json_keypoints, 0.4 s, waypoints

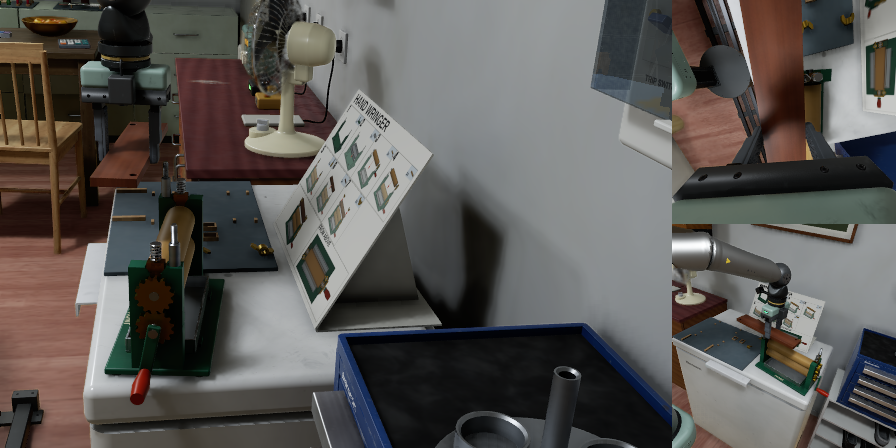R 452 -194 237, 0 0 -100, 99 -15 0, 57. Base. Camera 489 -1316 563, 21 91 -36, 98 -21 6
{"arm": {"points": [452.2, -193.8, 356.7, 414.3, -187.7, 236.6, 490.7, -199.5, 236.8]}, "base": [0.0, 0.0, 0.000]}

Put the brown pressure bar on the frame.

{"arm": {"points": [458.9, -284.1, 356.2, 425.9, -280.0, 236.1, 492.5, -289.7, 236.4]}, "base": [0.0, -0.1, 0.000]}
